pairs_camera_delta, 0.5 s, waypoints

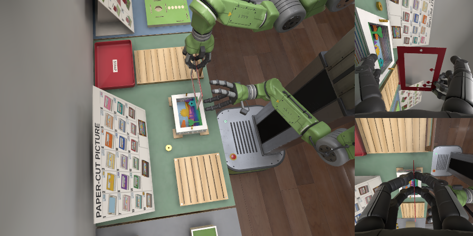R 67 -207 837, -5 35 94, 99 -11 9, 0, tips 19 -5 145, 18 6 146, -18 6 146, -18 -5 146. L 124 -82 883, -99 12 -7, 2 -34 -94, 126, tips 18 83 141, 18 -83 142, -18 -83 142, -18 83 142. Base. Camera 941, 5 -34 -94

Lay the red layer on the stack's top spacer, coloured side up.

R: position x=+0 y=+0 z=+0 grip=+1 thumb thumb_x=+0 thumb_y=+27 thumb_z=-20 index index_x=+0 index_y=-42 index_z=-33 middle middle_x=+0 middle_y=-42 middle_z=-33 ring ring_x=+0 ring_y=+41 ring_z=-32 | L: position x=-25 y=-40 z=-5 rotation rx=-0.2 ry=-1.5 rz=+0.4 thumb thumb_x=+0 thumb_y=+0 thumb_z=+0 index index_x=+0 index_y=+0 index_z=+0 middle middle_x=+0 middle_y=+0 middle_z=+0 ring ring_x=+0 ring_y=+0 ring_z=+0 | base forward=+0 left=+0 turn_left=+0.0
